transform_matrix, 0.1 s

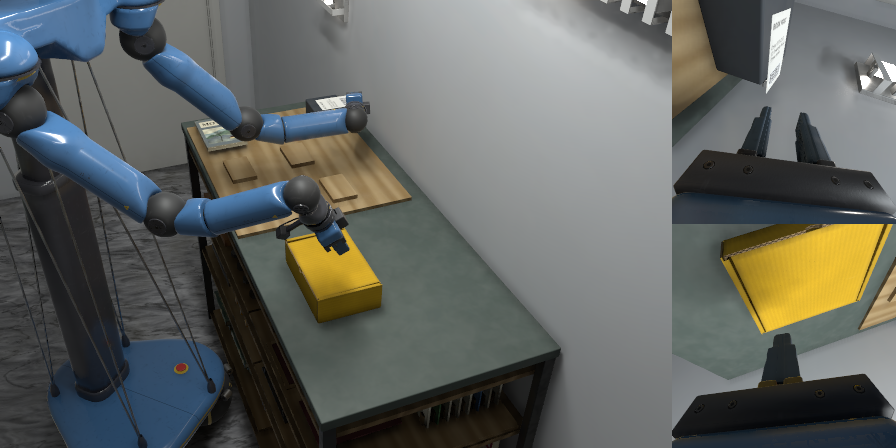R 711 10 180, 21 46 -87, -69 70 20, 0. L 431 771 139, -36 90 -23, -17 18 97, 34. Base. Camera 1209 -1179 1189, -32 74 -59, 92 40 1
right matrix: -0.697 -0.687 0.206 0.711 -0.553 0.697 0.456 0.010 -0.457 0.204 -0.866 0.180; gripper: 0.000
left matrix: -0.917 -0.166 -0.364 0.431 -0.390 0.176 0.904 0.771 -0.086 0.970 -0.226 0.139; gripper: 0.034
base: 0.000 0.000 0.000

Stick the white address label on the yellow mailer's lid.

right matrix: -0.697 -0.687 0.205 0.711 -0.553 0.697 0.456 0.010 -0.456 0.205 -0.866 0.160
left matrix: -0.917 -0.166 -0.364 0.430 -0.390 0.176 0.904 0.770 -0.086 0.970 -0.226 0.120
